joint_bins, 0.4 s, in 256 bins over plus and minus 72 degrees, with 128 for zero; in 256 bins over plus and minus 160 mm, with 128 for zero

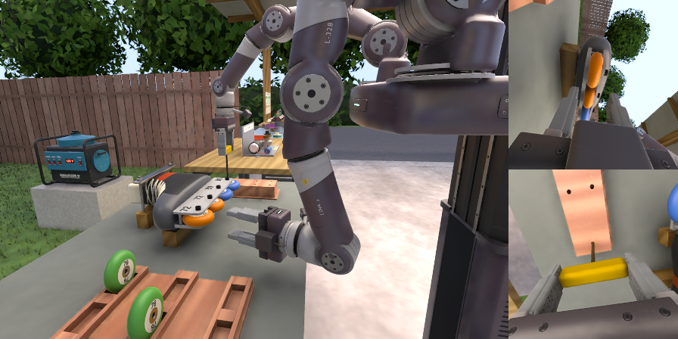R joints 14 56 22 59 1 43 -15, 553 -309 169, 0 1 -100, -1 100 1, 84. L joints 4 76 84 40 -24 -108 82, 394 124 90, 95 -32 0, 0 0 100, 42. Torso joints 878. Base. Camera 226 653 353, 22 -94 -25, -98 -22 -2

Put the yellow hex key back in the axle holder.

128 130 128 126 128 127 128 200 128 128 128 128 128 128 128 114 128 128 128 128
